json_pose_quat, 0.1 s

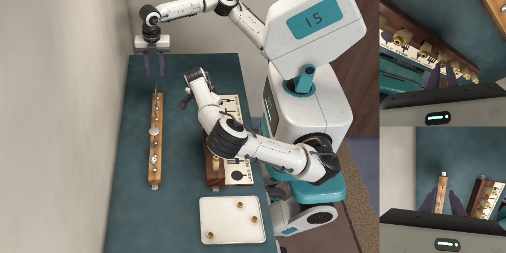R 542 -302 179, 0 0 -100, -100 0 0, 42. L 323 -109 129, -26 -26 -93, 71 -71 0, 18. Base. Camera 438 804 1106, -2 -66 -75, -100 3 0
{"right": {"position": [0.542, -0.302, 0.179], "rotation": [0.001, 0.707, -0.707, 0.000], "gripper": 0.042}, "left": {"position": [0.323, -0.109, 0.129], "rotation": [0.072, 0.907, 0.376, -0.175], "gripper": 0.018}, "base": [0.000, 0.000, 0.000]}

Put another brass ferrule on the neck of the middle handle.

{"right": {"position": [0.541, -0.301, 0.179]}, "left": {"position": [0.323, -0.109, 0.130], "gripper": 0.032}}
